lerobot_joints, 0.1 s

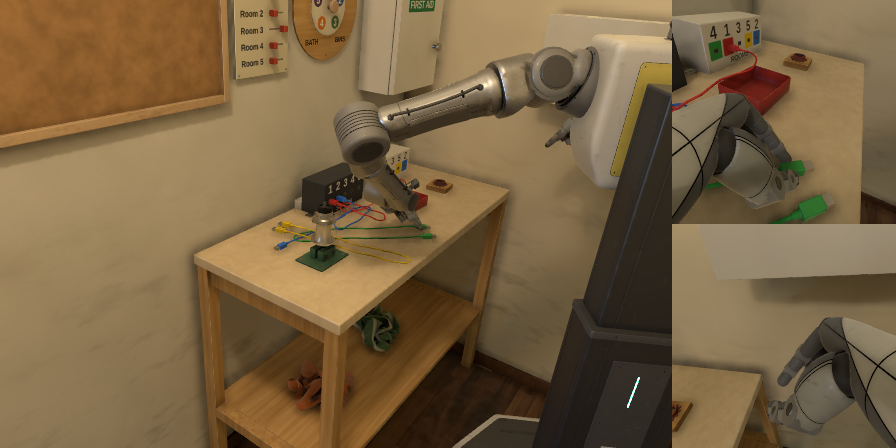R joints 28 8 -53 124 -16 -102 107, 545 41 1082, 37 53 -77, 82 -57 0, 9, tips 16 32 134, 17 69 136, 6 47 80, -11 43 72. L joints -23 72 -31 112 46 1 56, 381 421 846, 10 -64 -76, -99 -16 1, 0, tips 17 -39 132, 17 -63 134, 7 -47 69, -11 -45 61. Torso joints 851. Base. Camera -1052 564 1511, 90 7 -43, 10 -99 5
{"right_j1.pos": 28.3, "right_j2.pos": 8.4, "right_j3.pos": -53.5, "right_j4.pos": 124.0, "right_j5.pos": -16.2, "right_j6.pos": -102.2, "right_j7.pos": 106.7, "right_grip.pos": 9, "right_thumb_x.pos": 15.6, "right_thumb_y.pos": 32.4, "right_thumb_z.pos": 133.8, "right_index_x.pos": 16.5, "right_index_y.pos": 69.4, "right_index_z.pos": 135.9, "right_middle_x.pos": 6.4, "right_middle_y.pos": 46.7, "right_middle_z.pos": 80.3, "right_ring_x.pos": -10.9, "right_ring_y.pos": 43.3, "right_ring_z.pos": 71.5, "left_j1.pos": -23.3, "left_j2.pos": 72.3, "left_j3.pos": -30.5, "left_j4.pos": 111.7, "left_j5.pos": 45.9, "left_j6.pos": 0.8, "left_j7.pos": 56.1, "left_grip.pos": 0, "left_thumb_x.pos": 16.8, "left_thumb_y.pos": -39.0, "left_thumb_z.pos": 132.5, "left_index_x.pos": 17.2, "left_index_y.pos": -63.3, "left_index_z.pos": 133.8, "left_middle_x.pos": 7.0, "left_middle_y.pos": -47.2, "left_middle_z.pos": 69.1, "left_ring_x.pos": -10.5, "left_ring_y.pos": -44.8, "left_ring_z.pos": 61.1, "t1.pos": 850.5, "forward.pos": 0.0, "left.pos": 0.0, "turn_left.pos": 0.0}

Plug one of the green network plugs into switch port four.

{"right_j1.pos": 28.3, "right_j2.pos": 8.4, "right_j3.pos": -53.5, "right_j4.pos": 124.0, "right_j5.pos": -16.3, "right_j6.pos": -102.2, "right_j7.pos": 106.7, "right_grip.pos": 9, "right_thumb_x.pos": 15.9, "right_thumb_y.pos": 32.2, "right_thumb_z.pos": 133.9, "right_index_x.pos": 16.3, "right_index_y.pos": 68.3, "right_index_z.pos": 135.4, "right_middle_x.pos": 6.3, "right_middle_y.pos": 46.8, "right_middle_z.pos": 80.5, "right_ring_x.pos": -10.9, "right_ring_y.pos": 43.0, "right_ring_z.pos": 70.8, "left_j1.pos": -32.0, "left_j2.pos": 61.8, "left_j3.pos": -14.3, "left_j4.pos": 117.3, "left_j5.pos": 40.4, "left_j6.pos": -12.0, "left_j7.pos": 59.1, "left_grip.pos": 0, "left_thumb_x.pos": 20.8, "left_thumb_y.pos": -71.8, "left_thumb_z.pos": 115.6, "left_index_x.pos": 24.5, "left_index_y.pos": -30.3, "left_index_z.pos": 115.8, "left_middle_x.pos": 6.9, "left_middle_y.pos": -48.1, "left_middle_z.pos": 68.1, "left_ring_x.pos": -11.0, "left_ring_y.pos": -46.2, "left_ring_z.pos": 60.1, "t1.pos": 850.4, "forward.pos": 0.2, "left.pos": -0.1, "turn_left.pos": 0.0}
